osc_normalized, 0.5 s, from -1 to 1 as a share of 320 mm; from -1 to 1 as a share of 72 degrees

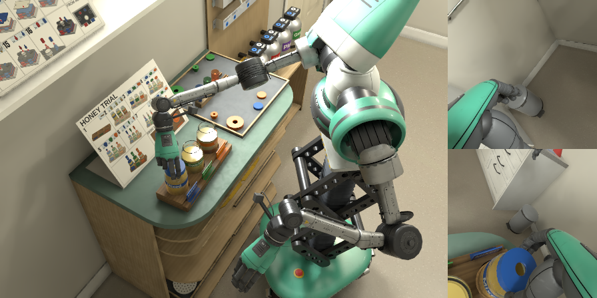R 578 57 949, 1 0 -100, -14 99 0, 67, tips 15 6 125, 24 88 125, 6 88 126, -10 41 66, -22 39 59. L 350 455 969, -1 1 -100, -82 -57 0, 96, tips 15 12 123, 21 -106 124, 4 -106 125, -12 -107 122, -28 -104 102. Base. Camera 448 1001 2083, -3 -67 -74, -100 5 -1

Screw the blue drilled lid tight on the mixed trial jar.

[0.003, -0.001, 0.002, 0.005, -0.005, -0.035, -0.03, 0.006, 0.072, -0.012, -0.001, -0.064, -0.003, 0.000, -0.048, -0.010, -0.003, 0.000, -0.013, 0.003, 0.000, -0.010, 0.000, 0.000, 0.000, 0.000, 0.000, 0.000, -1.00, 0.000, 0.000, 0.000, 0.000, 0.000, 0.000, 0.000, 0.000, 0.000, 0.000, 0.000, 0.000, 0.000, 0.000, 0.000, 0.000, 0.000, 0.000]
